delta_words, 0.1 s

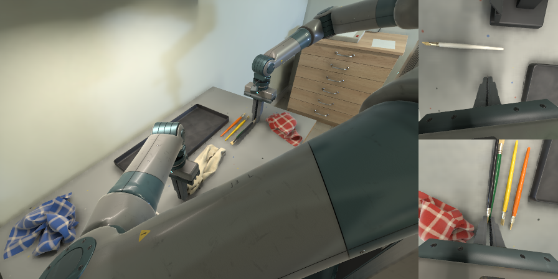R 195 583 774, 0 100 0, -78 0 63, 9. L -117 580 368, 0 100 0, -90 0 43, 3. Base. Camera 1378, -3 67 74, 100 5 0

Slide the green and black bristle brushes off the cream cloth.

R right 0 tipaway 0 close 9 L right 0 close 2 B500500500
